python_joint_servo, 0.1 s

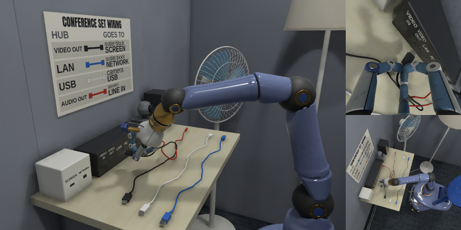R joints -16 9 7 91 -25 50 105, 595 134 65, 60 -8 -80, 24 -93 27, 1, tips 0 -9 133, 6 3 131, -7 6 134. Torso joints 219. Base. Camera 156 792 441, 40 -87 -30, -91 -42 0
arm.servo_j([-0.271, 0.163, 0.128, 1.583, -0.440, 0.867, 1.824])
arm.gripper.move(0.001)
arm.move_thumb(0.000, -0.009, 0.133)
arm.move_index(0.006, 0.003, 0.131)
arm.move_middle(-0.007, 0.006, 0.134)
torso.move(0.219)
base.move(0.000, 0.000, 0.000)

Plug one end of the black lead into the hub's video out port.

arm.servo_j([-0.275, 0.242, 0.130, 1.523, -0.432, 0.871, 1.827])
arm.gripper.move(0.000)
arm.move_thumb(0.000, -0.002, 0.128)
arm.move_index(0.000, 0.000, 0.128)
arm.move_middle(0.002, -0.001, 0.127)
